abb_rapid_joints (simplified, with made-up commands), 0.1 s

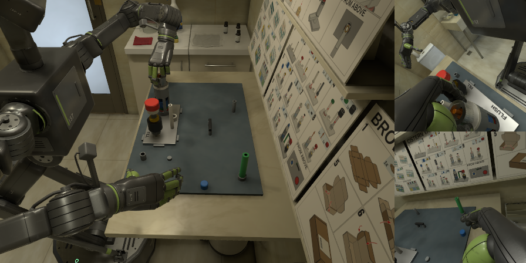R joints 74 98 -67 118 -48 41 -154, 401 -279 181, -1 82 -57, 100 1 -1, 96, tips 15 -12 123, 21 106 124, 4 106 125, -13 107 122, -28 104 102. L joints 113 58 -94 109 137 -79 -56, 355 167 175, 1 1 -100, 31 95 1, 34, tips 16 -21 125, 24 -69 125, 7 -70 125, -10 -41 58, -21 -41 53. Torso joints 342. Base. Camera 518 -675 674, -2 74 -67, 100 2 0
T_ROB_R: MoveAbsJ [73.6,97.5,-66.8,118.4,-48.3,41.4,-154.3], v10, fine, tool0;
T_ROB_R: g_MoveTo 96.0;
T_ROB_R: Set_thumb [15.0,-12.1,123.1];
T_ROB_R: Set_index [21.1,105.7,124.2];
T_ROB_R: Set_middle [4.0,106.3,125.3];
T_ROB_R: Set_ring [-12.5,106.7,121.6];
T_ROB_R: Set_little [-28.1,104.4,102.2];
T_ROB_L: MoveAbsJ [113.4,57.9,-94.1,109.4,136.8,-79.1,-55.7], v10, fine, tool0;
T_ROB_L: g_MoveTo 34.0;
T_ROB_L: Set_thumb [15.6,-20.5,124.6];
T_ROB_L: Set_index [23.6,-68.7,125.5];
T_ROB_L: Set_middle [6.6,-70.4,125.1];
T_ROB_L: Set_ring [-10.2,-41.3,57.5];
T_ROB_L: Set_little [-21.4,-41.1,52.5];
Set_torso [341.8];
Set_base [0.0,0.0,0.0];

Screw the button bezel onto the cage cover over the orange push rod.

T_ROB_R: MoveAbsJ [73.6,97.5,-66.9,118.4,-48.1,41.4,-154.5], v10, fine, tool0;
T_ROB_R: Set_thumb [14.9,-12.0,123.1];
T_ROB_L: MoveAbsJ [108.8,49.9,-90.9,101.2,141.1,-92.7,-76.1], v400, fine, tool0;
T_ROB_L: g_MoveTo 18.9;
T_ROB_L: Set_thumb [14.0,-28.1,123.4];
T_ROB_L: Set_index [23.6,-65.5,124.2];
T_ROB_L: Set_middle [6.6,-67.5,124.3];
T_ROB_L: Set_ring [-9.7,-40.9,58.0];
T_ROB_L: Set_little [-20.8,-41.0,52.5];
Set_base [0.1,-0.1,0.0];
